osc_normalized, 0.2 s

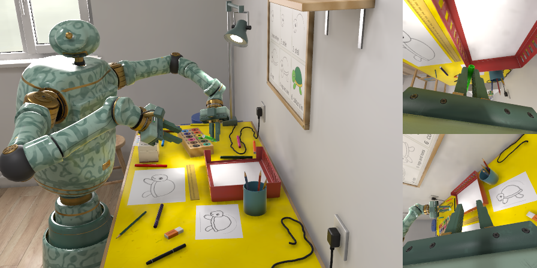R 524 -182 314, 55 64 -54, 26 -75 -61, 27. L 533 203 159, 14 -61 -78, 98 -1 18, 11. Base. Camera 970 -1340 769, -28 89 -35, 96 29 -4

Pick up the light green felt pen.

[0.000, 0.000, 0.000, 0.000, 0.000, 0.000, 0.50, 0.048, -0.347, 0.084, -0.101, -0.055, -0.024, 1.00, 0.000, 0.000, 0.000]
